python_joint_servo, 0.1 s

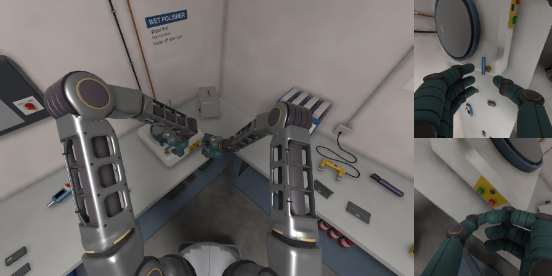R joints -4 60 -4 98 104 18 -105, 821 71 934, 41 54 -73, 89 -9 44, 0, tips 0 0 232, 37 17 173, 0 18 173, -37 17 173. L joints 2 38 12 114 93 -56 -57, 717 288 1097, 32 47 -82, -55 -62 -56, 49, tips 0 42 231, 37 -35 234, 0 -35 234, -37 -35 234. Torso joints 227. Camera 57 6 1928, 66 4 -75, 6 -100 0
right.servo_j([-0.072, 1.054, -0.068, 1.705, 1.822, 0.310, -1.840])
right.gripper.move(0.000)
right.move_thumb(0.000, 0.000, 0.232)
right.move_index(0.037, 0.017, 0.173)
right.move_middle(0.000, 0.018, 0.173)
right.move_ring(-0.037, 0.017, 0.173)
left.servo_j([0.039, 0.657, 0.208, 1.988, 1.628, -0.980, -0.991])
left.gripper.move(0.049)
left.move_thumb(0.000, 0.042, 0.231)
left.move_index(0.037, -0.035, 0.234)
left.move_middle(0.000, -0.035, 0.234)
left.move_ring(-0.037, -0.035, 0.234)
torso.move(0.227)

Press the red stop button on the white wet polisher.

right.servo_j([-0.073, 1.056, -0.070, 1.704, 1.829, 0.311, -1.845])
right.move_middle(0.000, 0.019, 0.173)
left.servo_j([0.041, 0.656, 0.208, 1.990, 1.625, -0.974, -0.991])
left.gripper.move(0.047)
left.move_thumb(0.000, 0.040, 0.232)
